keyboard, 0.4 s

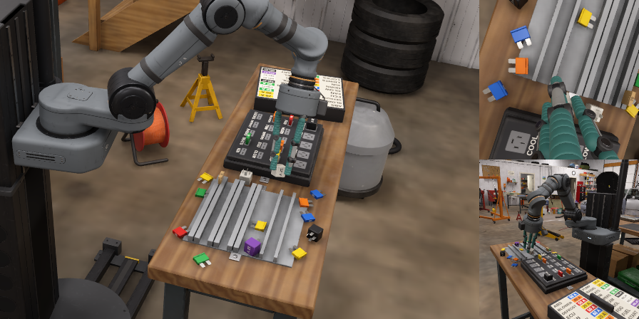R 201 851 1262, -9 93 -35, -63 -33 -71, 33. Base. Camera 927, 6 55 83, 99 -11 0

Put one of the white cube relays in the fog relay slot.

> d6 f13 w11 k8 e27 l11 x3
